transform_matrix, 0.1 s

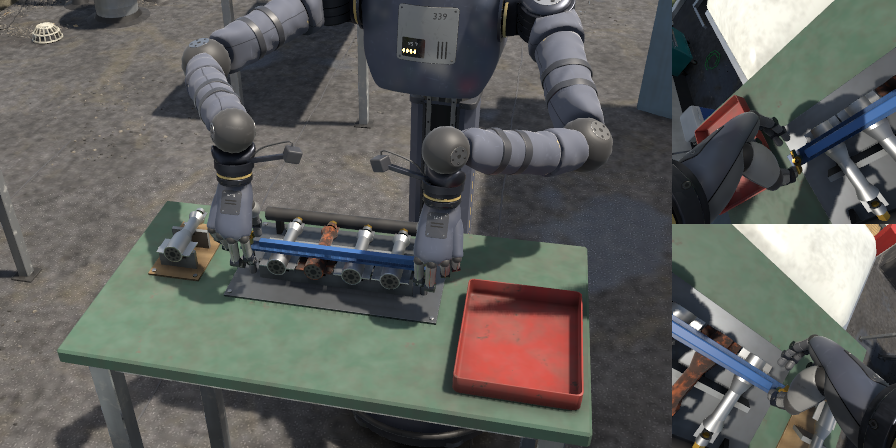R 623 -188 78, -42 -4 -91, 90 9 -42, 40, tips 18 19 124, 24 73 125, 6 74 125, -10 40 66, -22 39 60. L 592 124 75, -42 -4 -91, -90 -8 42, 40, tips 14 -19 124, 23 -74 125, 6 -74 125, -10 -40 66, -21 -39 60. Base. Camera 1622 339 908, -77 -28 -58, -32 95 -3
right matrix: -0.098 0.903 -0.418 0.623 0.995 0.089 -0.042 -0.188 -0.001 -0.420 -0.907 0.078; gripper: 0.040; thumb: 0.018 0.019 0.124; index: 0.024 0.073 0.125; middle: 0.006 0.074 0.125; ring: -0.010 0.040 0.066; little: -0.022 0.039 0.060
left matrix: 0.091 -0.902 -0.422 0.592 -0.996 -0.081 -0.042 0.124 0.004 0.424 -0.906 0.075; gripper: 0.040; thumb: 0.014 -0.019 0.124; index: 0.023 -0.074 0.125; middle: 0.006 -0.074 0.125; ring: -0.010 -0.040 0.066; little: -0.021 -0.039 0.060
base: 0.000 0.000 0.000

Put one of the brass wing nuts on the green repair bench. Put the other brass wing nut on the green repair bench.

right matrix: -0.098 0.903 -0.419 0.620 0.995 0.088 -0.042 -0.195 -0.001 -0.421 -0.907 0.075; thumb: 0.016 0.019 0.124; index: 0.024 0.074 0.125; ring: -0.009 0.040 0.066; little: -0.021 0.039 0.060
left matrix: 0.091 -0.902 -0.422 0.590 -0.996 -0.080 -0.042 0.116 0.004 0.424 -0.906 0.076; ring: -0.010 -0.040 0.067
